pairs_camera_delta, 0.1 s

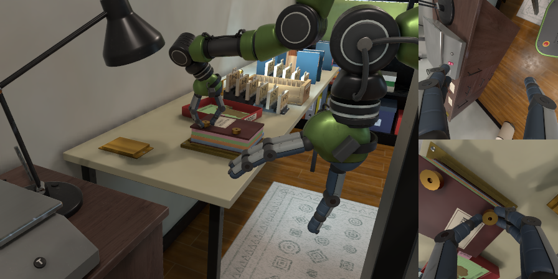R -8 -58 1152, -3 92 39, -97 7 -24, 20, tips 0 -18 145, 12 18 147, -12 20 146. L 99 80 520, -61 70 36, 79 59 18, 126, tips 0 75 145, 12 -74 147, -12 -74 147. Base. Camera 1286, 3 -92 -39

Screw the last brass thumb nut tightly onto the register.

R: position x=-1 y=+0 z=+2 rotation rx=+0.3 ry=-24.4 rz=-10.4 grip=+7 thumb thumb_x=+0 thumb_y=-5 thumb_z=+0 index index_x=+0 index_y=+5 index_z=+0 middle middle_x=+0 middle_y=+3 middle_z=+0 | L: position x=+0 y=+0 z=+0 rotation rx=+0.0 ry=+0.0 rz=+0.0 | base forward=+0 left=+0 turn_left=+0.0
